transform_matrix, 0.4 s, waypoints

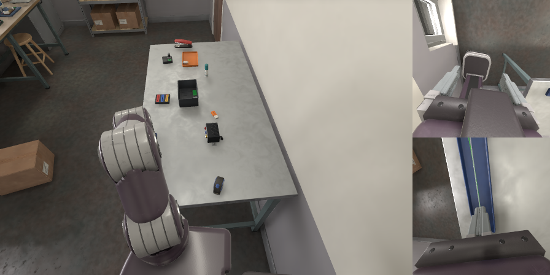R 246 -542 842, 22 -15 -97, -95 -25 -17, 0. L 414 -12 1014, 0 0 -100, 0 -100 0, 94. Camera -53 -78 1714, 4 -61 -79, -100 -7 0
right matrix: 0.214 -0.953 0.215 0.246 -0.957 -0.249 -0.148 -0.542 0.195 -0.174 -0.965 0.842; gripper: 0.000
left matrix: 1.000 0.000 -0.001 0.414 0.000 -1.000 0.002 -0.012 -0.001 -0.002 -1.000 1.014; gripper: 0.094

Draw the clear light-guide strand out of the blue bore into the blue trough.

right matrix: 0.213 -0.953 0.216 0.246 -0.956 -0.249 -0.153 -0.541 0.200 -0.174 -0.964 0.824
left matrix: 1.000 0.000 -0.001 0.414 0.000 -1.000 0.001 -0.012 -0.001 -0.001 -1.000 1.014
